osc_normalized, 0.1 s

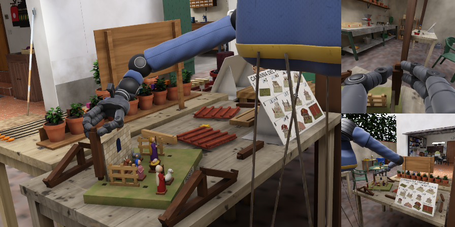R 661 239 207, -44 85 -30, 89 46 2, 15, tips 0 -22 176, 15 13 177, -15 18 177. Base. Camera -355 817 554, 73 -64 -26, -67 -73 -9

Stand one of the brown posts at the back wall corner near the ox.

[0.000, 0.000, 0.000, 0.000, 0.000, 0.000, 1.00, 0.000, -0.031, 0.019, 0.000, 0.025, 0.013, 0.000, 0.025, 0.013, 0.000, 0.000, 0.000]
